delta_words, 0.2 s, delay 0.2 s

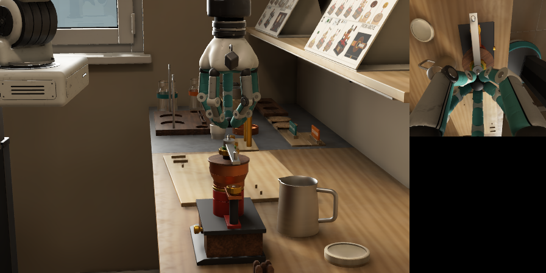R 43 243 1202, 0 100 0, -60 0 80, 20, tips 0 -18 145, 16 -6 146, 10 14 146, -10 15 147, -18 -5 146. Base. Camera 488, 0 22 97, 100 1 0

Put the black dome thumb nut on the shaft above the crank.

R down 5 near 6 ccw 1 close 15t500507497i488505493m494490494r507489493l510505494 B500500500
